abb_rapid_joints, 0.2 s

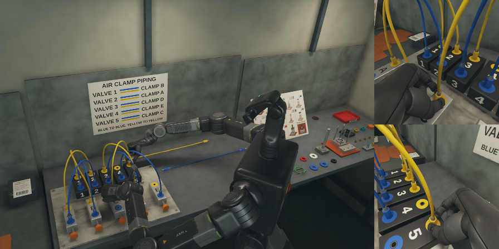R joints 77 28 -88 57 104 -31 21, 663 -88 87, -5 58 -81, 99 13 3, 0, tips 17 36 123, 17 58 126, 7 45 63, -10 43 55, -22 42 51. L joints 52 36 -61 92 24 -52 91, 607 122 70, 28 -50 -82, -92 -37 -9, 0, tips 16 -38 124, 16 -60 126, 7 -45 62, -10 -43 56, -22 -42 51. Torso joints 334. Base. Camera -130 971 1110, 36 -78 -52, -89 -45 5
T_ROB_R: MoveAbsJ [76.8,27.5,-88.4,56.9,103.7,-30.7,20.8], vmax, fine, tool0;
T_ROB_R: g_MoveTo 0.2;
T_ROB_R: Set_thumb [17.2,36.4,123.4];
T_ROB_R: Set_index [16.7,58.1,125.9];
T_ROB_R: Set_middle [6.6,45.1,62.9];
T_ROB_R: Set_ring [-10.5,43.2,55.4];
T_ROB_R: Set_little [-22.0,41.9,50.7];
T_ROB_L: MoveAbsJ [52.0,36.2,-61.4,92.3,24.4,-51.8,91.1], vmax, fine, tool0;
T_ROB_L: g_MoveTo 0.0;
T_ROB_L: Set_thumb [16.3,-38.2,123.7];
T_ROB_L: Set_index [16.2,-59.6,125.9];
T_ROB_L: Set_middle [6.9,-44.7,62.3];
T_ROB_L: Set_ring [-10.1,-43.0,56.2];
T_ROB_L: Set_little [-22.0,-41.6,50.7];
Set_torso [334.2];
Set_base [0.0,0.0,0.0];

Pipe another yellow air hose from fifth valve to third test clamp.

T_ROB_R: MoveAbsJ [76.7,27.3,-88.8,56.6,103.4,-31.3,21.1], vmax, fine, tool0;
T_ROB_R: g_MoveTo 0.0;
T_ROB_R: Set_thumb [17.7,45.9,120.4];
T_ROB_R: Set_index [18.2,47.1,121.9];
T_ROB_R: Set_ring [-10.7,43.5,55.2];
T_ROB_R: Set_little [-21.5,41.8,50.7];
T_ROB_L: MoveAbsJ [51.9,36.0,-61.7,91.9,24.9,-52.3,90.8], vmax, fine, tool0;
T_ROB_L: Set_thumb [16.8,-48.2,120.2];
T_ROB_L: Set_index [17.7,-48.6,121.9];
T_ROB_L: Set_middle [6.9,-44.8,62.3];
T_ROB_L: Set_ring [-10.2,-43.1,56.3];
T_ROB_L: Set_little [-21.4,-41.1,50.3];
Set_base [-0.2,-0.1,0.0];
